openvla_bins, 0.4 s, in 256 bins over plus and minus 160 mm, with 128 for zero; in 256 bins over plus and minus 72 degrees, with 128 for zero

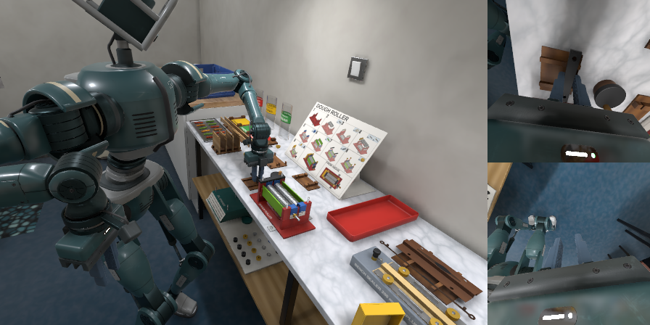R -255 204 488, -4 87 48, -16 47 -87, 25. L 57 64 1092, -4 88 47, 91 -16 37, 17. Base. Camera 597, 4 -88 -48

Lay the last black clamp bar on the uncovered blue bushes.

128 128 128 128 128 128 58 129 120 124 128 128 128 0 128 128 128
